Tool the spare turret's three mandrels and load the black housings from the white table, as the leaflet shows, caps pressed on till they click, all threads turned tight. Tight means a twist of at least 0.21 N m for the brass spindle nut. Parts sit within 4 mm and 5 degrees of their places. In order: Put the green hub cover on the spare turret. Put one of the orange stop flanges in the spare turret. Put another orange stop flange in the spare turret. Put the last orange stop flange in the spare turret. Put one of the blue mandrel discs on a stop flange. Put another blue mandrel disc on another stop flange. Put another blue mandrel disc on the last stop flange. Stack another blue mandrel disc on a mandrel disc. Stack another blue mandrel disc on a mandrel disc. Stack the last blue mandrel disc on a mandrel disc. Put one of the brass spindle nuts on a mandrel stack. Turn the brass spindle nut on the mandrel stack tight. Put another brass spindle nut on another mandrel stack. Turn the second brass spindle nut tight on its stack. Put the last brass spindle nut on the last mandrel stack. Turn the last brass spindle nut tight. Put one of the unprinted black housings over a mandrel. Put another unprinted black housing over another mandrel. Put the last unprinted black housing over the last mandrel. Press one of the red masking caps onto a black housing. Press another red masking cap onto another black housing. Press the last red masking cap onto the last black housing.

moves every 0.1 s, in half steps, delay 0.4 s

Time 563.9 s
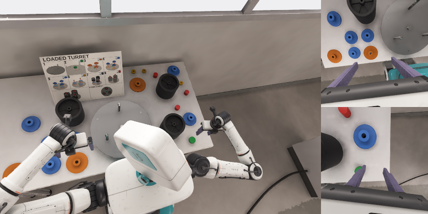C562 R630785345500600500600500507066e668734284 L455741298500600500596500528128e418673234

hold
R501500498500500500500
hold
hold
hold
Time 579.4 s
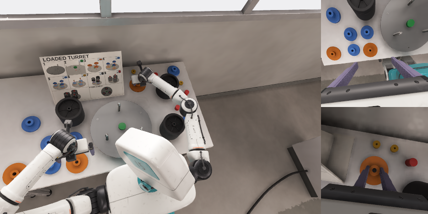C562 R523794432490594533596500528039e585721359 L456741295500600500596500528128e420673229

R500462500
R500430500
R500406500
R497396497
R495396492
R490398481
R485402471
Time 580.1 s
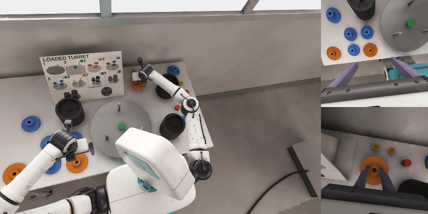C562 R523783432490594533596500528039e585717359 L456741295500600500596500528128e420673229

R477416453
R468432437e503452486
R462456424
R458478412
R455498409
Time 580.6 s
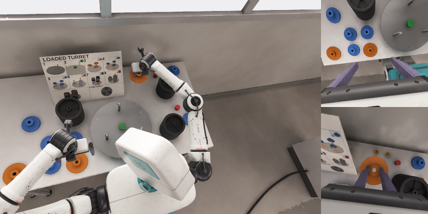C562 R520756427490594533596500528039e585704357 L456741295500600500596500528128e420673229

R455510409
R455516409
R455518409
R455520409
R457518414
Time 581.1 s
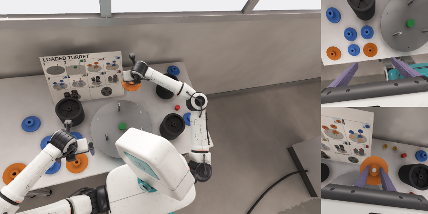C562 R509749404490594533596500528039e586695355 L456741295500600500596500528128e420673229

R467514434
R479508458
R491504479
hold
hold
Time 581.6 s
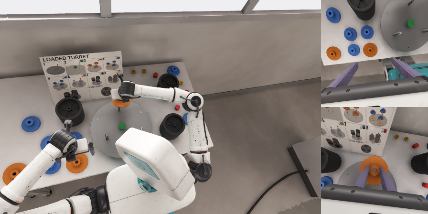C562 R497754380490594533596500528039e580693353 L456741295500600500596500528128e420673229

hold
R500512500
R500528500
R500536500
R500540500
R500554500
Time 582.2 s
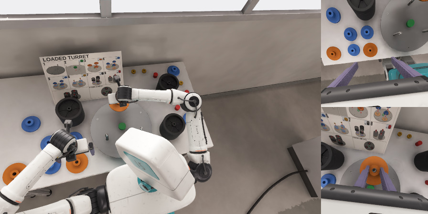C562 R496755376490594533596500528039e577693353 L456741295500600500596500528128e420673229

R502568501
R500576500
R500574500
R500556500
R500536500500500500517
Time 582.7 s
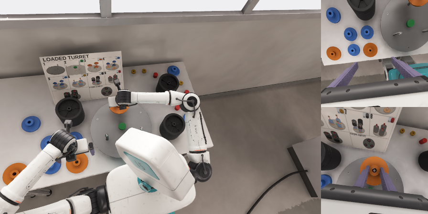C562 R496766376490594533596500528039e577698354 L456741295500600500596500528128e420673229

R500518500
hold
hold
hold
hold
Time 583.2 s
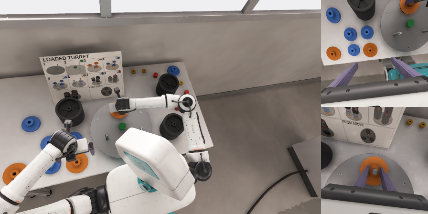C562 R496782376490594533596500528039e576706356 L456741295500600500596500528128e420674229

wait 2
L500484500
L500472500
L500480500
L500494500
hold
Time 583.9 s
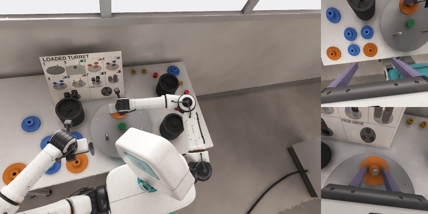C562 R496783376490594533596500528056e576706356 L456741295500600500596500528128e420674229

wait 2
L502500501501498498500
L506500502501496496500
L510500502503494492500e500502494
L516500504504492489500e500504489
L519500505504488484500e499508487
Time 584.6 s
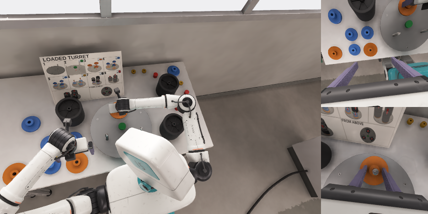C562 R496783376490594533596500528056e576706356 L456737295500600500596500529128e420673229

L523500506504486482500e499510487
L526498510506484479500e498512482
L532496512507480475500e496514482
L537490516508478471500e495518479
L538486518507476469500e495520479
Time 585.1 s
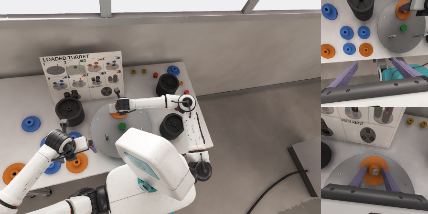C562 R496783376490594533596500528056e576706356 L460737296510599503593489536128e420674227

L540480523507472464500e494522476
L542474526508470460500e494526476
L543466529507470458500e493528474
R500500500 L541458534507468453500e492532476
Re497492497 L537450539504464448500e492534476
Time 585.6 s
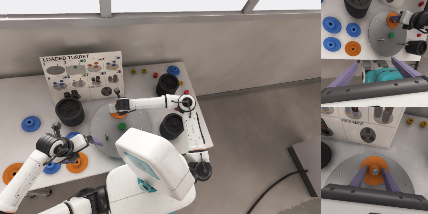C562 R496783376490594533596500528056e576706356 L469735300534593515577464552128e419678221

L532442540503464446500e489538477
L523434541502464441500e491540479
L516426544499464438500
L505420549496464435500
L493416548494464430500
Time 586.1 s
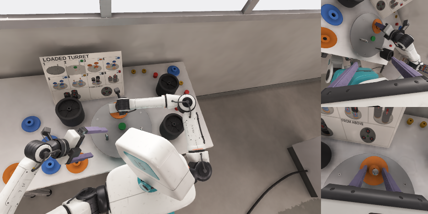C562 R496783377490594533596500528056e576705356 L480723309563570535534435568128e417686215

L480416548491464426500e487550489
L468420548487466425500e486550497
L456428550484470422500e485548501
L445440552480472420500e485546505
L438452552477474419500e486544510
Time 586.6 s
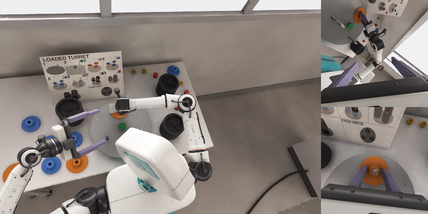C562 R496783376490594533596500528056e576705356 L481702322577526559467437571128e415696210

L433468554472476419500e484544513
L431490555466478419500e485542518
L432512556462480418500
L441532557459482419500
L449556558454484423500
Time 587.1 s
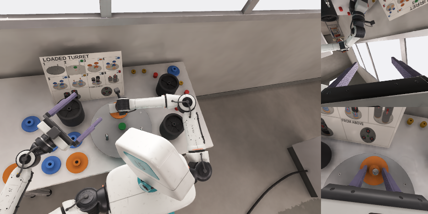C562 R496783376490594533596500528056e576705356 L467685336561486578421496561128e411709211

L456576556449486424500
L454590549442484419500e485518529
L449580534444480420500e491512520
L443560517452480427500e495506507
L444538503460482434500e499502497
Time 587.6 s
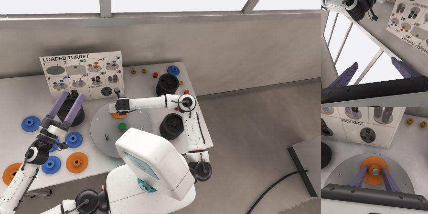C562 R496783376490594533596500528056e576705356 L451694351533484593440573534128e406719217

L452524491463484437500e500502494
L463518484467488439500e503502491
L480516480468492437500e503502491
L496518477464494431500e501502498
L516528480455496420500e494500515
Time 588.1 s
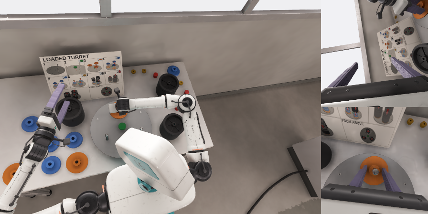C562 R496783376490594533596500528056e576705356 L437711357515511598503599488128e405721221

L533540491446494414500e489494536
L540546500441490423500
L537548503442484438500
L532548501442480449500e489478560
Re501496498 L524546498442476455500e491466552
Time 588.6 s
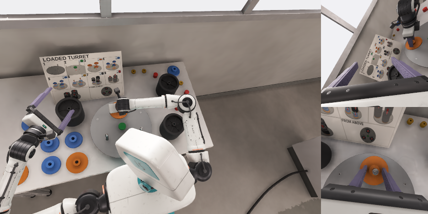C562 R496783376490594533596500528056e576705356 L435717352525534591565564458128e405722221

L518540492444472462500e497458548
L512538485438466466500e499452549
L507530481443464475500e503450544
L504526478447462481500e505456538
L496518475452460485500e508454535
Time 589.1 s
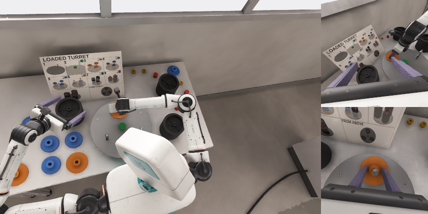C562 R496783376490594533596500528056e576705356 L444730352536561571590498456128e401717235

L490514475455458490500e509456527
L486508474458458493500e512456526
L485504471459458496500e513456522
L483500470464456500500e515456518
L481496470467456503500e515460516
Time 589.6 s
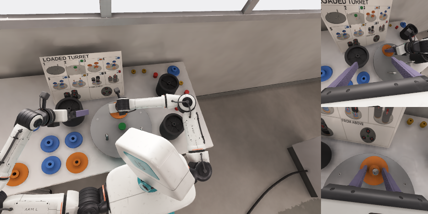C562 R496783376490594533596500528056e576705356 L445737346531583546593465501128e402705246

L479492471471458504500e517462513
L479488471473460503500e518462509
L479486471477462504500e517464506
L480486473480464508500e515468506
L481484476482466508500e515470506
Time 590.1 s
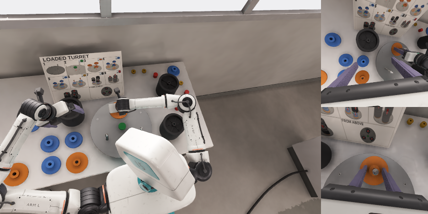C562 R496783376490594533596500528056e576705356 L440737338518595524582472550128e406693252

L483484477485468507500e516474504
L484484479487470506500e515476501
L486486480490474505500e513480500
L489488483490480505500e511482500
L490490486492482505500
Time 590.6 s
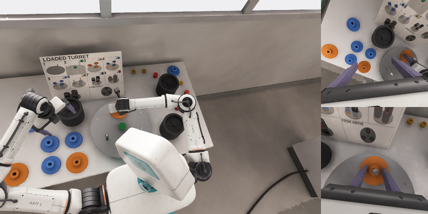C562 R496783377490594533596500528056e576705356 L435733331507599510559488580128e410684254

L493490489494486504500
L495492492497490503500
hold
L498498499499498502500
L500500500
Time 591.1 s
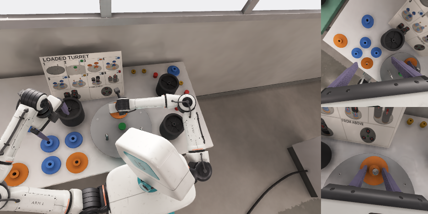C562 R496783377490594533596500528056e576705356 L431729326501600501541498591128e413679254

hold
L500500500
hold
R500488500 L501508496500510500500
R500470500 L506522489500526500500e479532499
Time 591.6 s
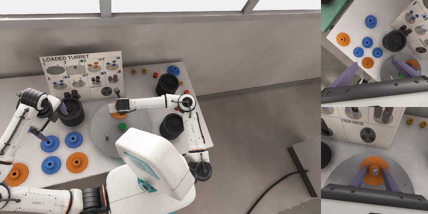C562 R496783376490594533596500528056e576705356 L431728325500600500537500593128e414678254

R500440500 L512542479503550503500e466558494
R502412501 L515562469504574506460e465564479
R517400500498500499500 L519574465506588507460e469562467
R540402502496502499500 L522576463507594505460e473562462
R564420505492506497500 L524576464506594502460e477564459
R585440506491508497500 L524576464506594500462e482568457
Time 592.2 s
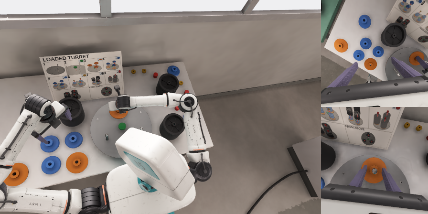C562 R496774377490594533596500528056e577701355 L433735322498600502562500579128e410684253

R600460507491508497500 L524576464506592500500
R608476508489508496500 L524574464507592498500
R612488509487508495500 L524574464507592498500
R612496507487508495500 L525574462508590496500
R612500507488508498500 L526572463506588496500
